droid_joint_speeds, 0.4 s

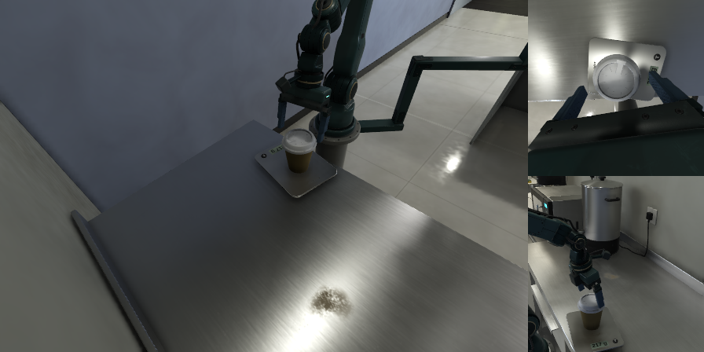R joints 36 -18 143 0 42 0, 195 -140 152, 19 -14 -97, -58 -81 0, 110. Camera 768 -198 589, -68 -6 -73, -1 100 -7

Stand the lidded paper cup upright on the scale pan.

[0.00, -0.16, -0.31, 0.00, 0.47, 0.00, 0.00]
